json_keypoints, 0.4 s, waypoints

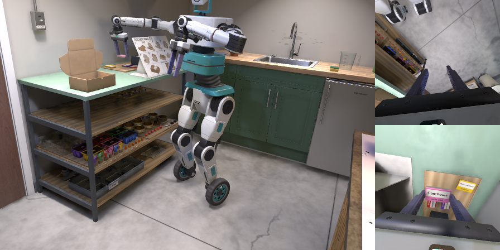R 270 -668 972, -22 -9 -97, 37 -93 0, 79. L 403 179 1001, 24 -3 -97, 11 99 0, 60. Base. Camera 1283 1402 1307, -59 -72 -37, -79 62 5
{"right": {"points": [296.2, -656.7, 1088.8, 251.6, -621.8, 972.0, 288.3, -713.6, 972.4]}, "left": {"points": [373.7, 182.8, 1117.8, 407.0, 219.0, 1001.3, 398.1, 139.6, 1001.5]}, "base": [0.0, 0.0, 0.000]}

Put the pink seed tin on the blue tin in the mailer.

{"right": {"points": [340.9, -587.5, 1105.3, 318.0, -531.1, 992.7, 371.1, -602.1, 981.8]}, "left": {"points": [373.9, 182.4, 1117.8, 407.2, 218.6, 1001.3, 398.2, 139.2, 1001.5]}, "base": [0.2, 0.0, 0.000]}
